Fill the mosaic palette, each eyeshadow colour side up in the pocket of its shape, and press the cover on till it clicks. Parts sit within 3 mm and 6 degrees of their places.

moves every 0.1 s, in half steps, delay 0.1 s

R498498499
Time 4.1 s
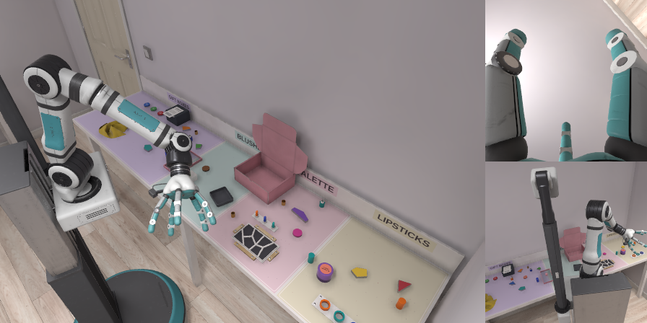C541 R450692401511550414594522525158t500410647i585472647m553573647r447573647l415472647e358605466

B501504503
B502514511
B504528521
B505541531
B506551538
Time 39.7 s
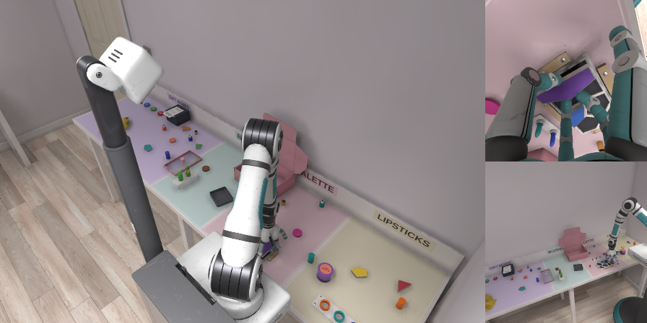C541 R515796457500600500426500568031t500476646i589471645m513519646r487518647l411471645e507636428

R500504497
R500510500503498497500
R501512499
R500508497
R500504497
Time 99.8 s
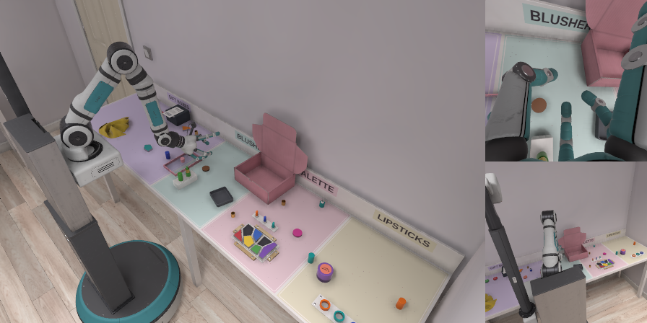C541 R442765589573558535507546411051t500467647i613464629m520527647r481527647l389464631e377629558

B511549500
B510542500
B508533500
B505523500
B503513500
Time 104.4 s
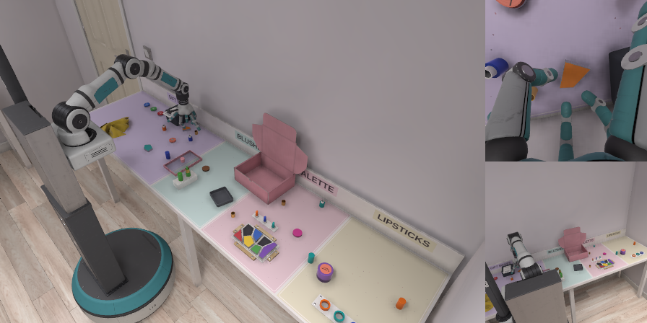C541 R403794687500600500544500590051t500467647i613464629m520527647r481527647l389464631e358668621

Rt500499500m500501500r499501500
Rt500495500m503504500r497504500
Rt500494500m503505500r496505500
hold
hold
hold
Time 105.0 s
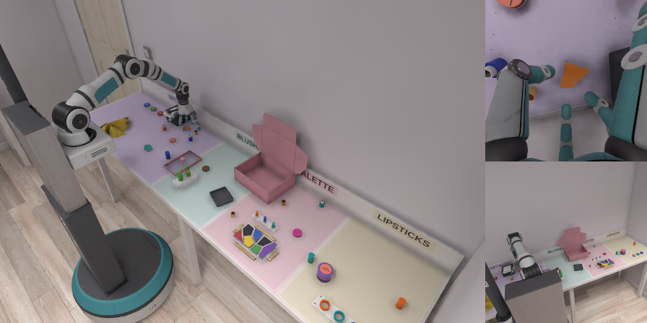C541 R403794687500600500544500590063t500461647i613464629m523532647r477532647l389464631e358668621

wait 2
R496498496501494501500
R493498496501490501500
R493500496500488500500
R494502495500486500500
R496506496500486500500
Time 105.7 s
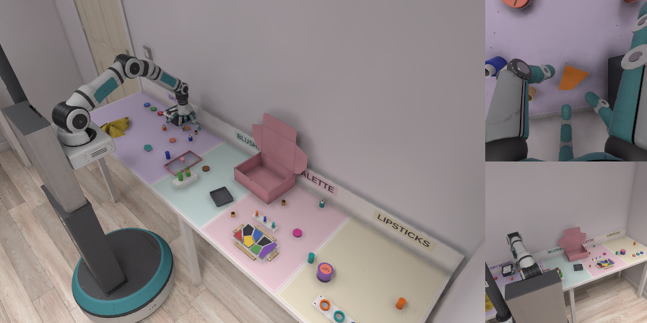C541 R402795687500600500535500594063t500461647i613464629m523532647r477532647l389464631e357667621

R497510497500486500500
R497518497
R498524496
R500524497
R501518496
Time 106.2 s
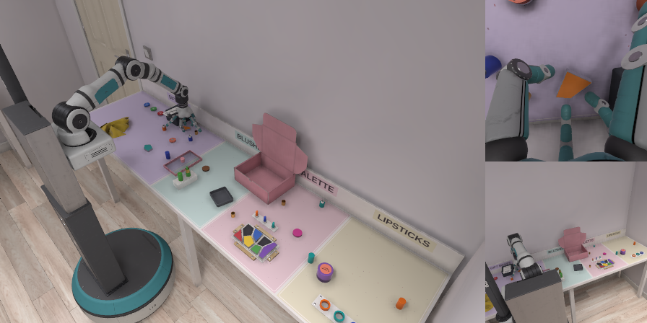C541 R401800686500600500529500596063t500461647i613464629m523532647r477532647l389464631e358671622

R502508489
R502500480
R505496474
R507496469
R507498466
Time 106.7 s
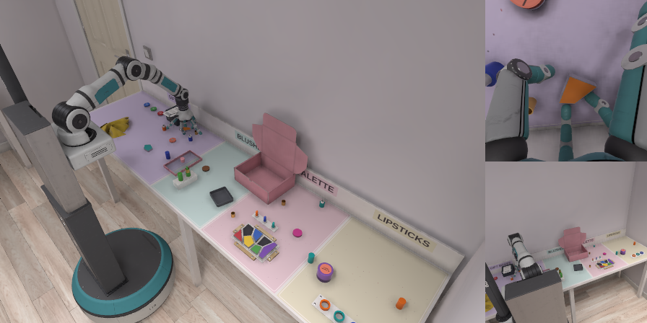C541 R403801681500600500529500596063t500461647i613464629m523532647r477532647l389464631e359669620

R507498466
R507498469
R506498473
R505498480
R502496486
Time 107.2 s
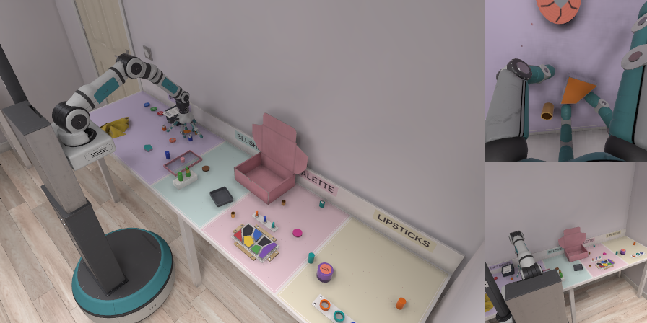C541 R404802674500600500530500596063t500461647i613464629m523532647r477532647l389464631e361666617

R501492493
R500488497
R499484499
R499482499
R499486499
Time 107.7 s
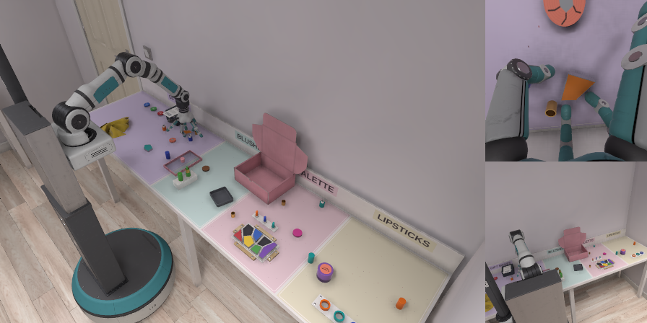C541 R404799674500600500530500596063t500461647i613464629m523532647r477532647l389464631e361664617

hold
hold
hold
R501480496t500504500m498496500r502496500
R497460492500502500500t500505500m497495500r503495500
R482446475500516500500t500505500r503495500
